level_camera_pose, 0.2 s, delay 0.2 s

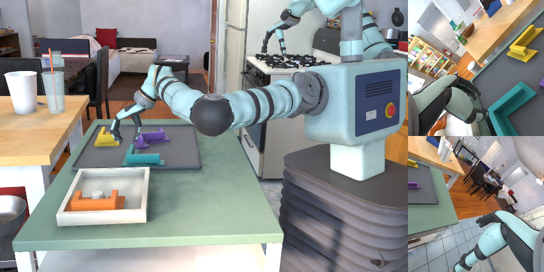R 249 153 1306, 0 100 0, -57 0 82, 81, tips 13 -10 103, 18 89 104, 3 90 105. L -218 377 1007, 0 100 -1, 98 0 17, 30, tips 12 -18 104, 18 -60 106, 3 -61 105. Base. Camera 1345, 1 34 94, 100 -2 0
R562538576500600500443500582081t500500500i500500500m500500500 L446594502500600499598500517030t500500500i500500500m500500500 B500500500

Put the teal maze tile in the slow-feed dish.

L446597506500600500600500509029m500501500
